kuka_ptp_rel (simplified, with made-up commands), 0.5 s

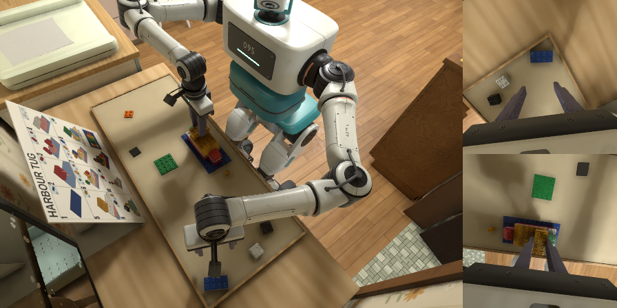R joints 101 15 -92 110 -80 87 -82, 349 -3 95, 0 0 -100, -8 -100 0, 31. L joints 86 48 -79 75 -94 98 -91, 545 340 75, -1 -1 -100, 89 -46 -1, 74. Torso joints 264. Base. Camera 638 489 816, -36 -40 -84, -77 64 2

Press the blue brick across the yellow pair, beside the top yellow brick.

R: PTP_REL {A1 -0.30, A2 -0.08, A3 -0.30, A4 -0.02, A5 -0.41, A6 -0.26, A7 0.03}
R: GRIP(0.0)
L: PTP_REL {A1 -0.15, A2 -5.92, A3 -0.91, A4 -22.70, A5 -2.11, A6 -3.39, A7 -22.38}
